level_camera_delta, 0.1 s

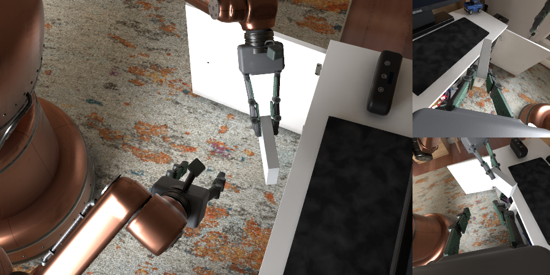R -42 1152 533, 23 71 67, 95 0 -32, 66. L 100 1226 686, 8 64 -76, -100 0 -10, 24. Camera 1829, -2 88 47, 100 3 0

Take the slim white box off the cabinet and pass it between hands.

R500500500 L474496493500525500495
